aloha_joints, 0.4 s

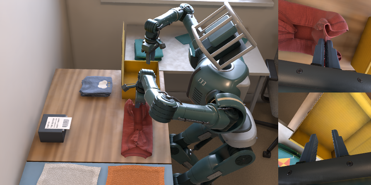R joints 135 72 -116 127 -68 96 -91, 328 -291 179, -1 0 -100, 59 81 0, 31. L joints 118 21 -109 112 -78 63 86, 398 2 123, 16 -16 -97, -4 -99 16, 5. Torso joints 258. Base. Camera 432 1168 1220, -3 -75 -66, -100 1 3
[2.053, 0.366, -1.903, 1.962, -1.357, 1.103, 1.499, 0.04, 2.365, 1.251, -2.027, 2.212, -1.191, 1.681, -1.585, 0.28, 0.258, 0.000, 0.000, 0.000]

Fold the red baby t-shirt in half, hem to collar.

[2.075, 0.539, -1.907, 2.033, -1.313, 1.095, 1.383, 0.06, 2.363, 1.251, -2.028, 2.213, -1.193, 1.680, -1.585, 0.28, 0.259, 0.000, 0.000, 0.000]
